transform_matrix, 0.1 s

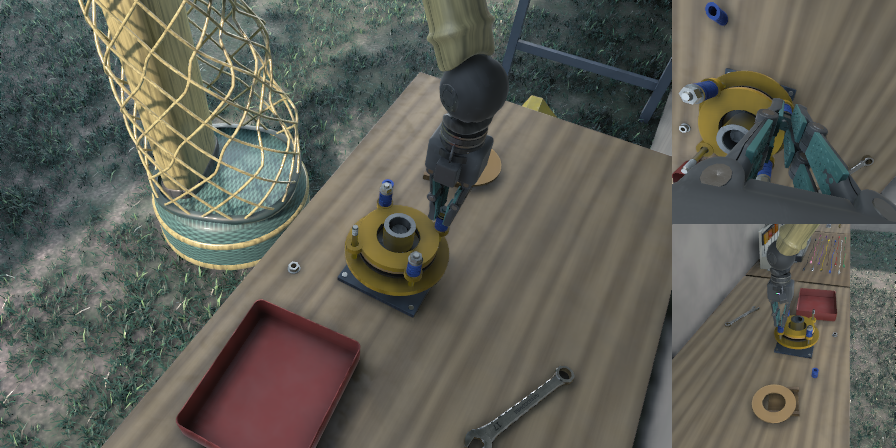R 695 -677 150, 0 1 -100, 94 -34 0, 13. Camera 627 -1288 815, -12 63 -77, 98 18 0
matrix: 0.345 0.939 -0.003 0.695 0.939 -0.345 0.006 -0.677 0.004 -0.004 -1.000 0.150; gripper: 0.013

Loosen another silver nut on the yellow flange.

matrix: 0.353 0.936 -0.003 0.695 0.936 -0.353 0.005 -0.677 0.004 -0.004 -1.000 0.150; gripper: 0.025
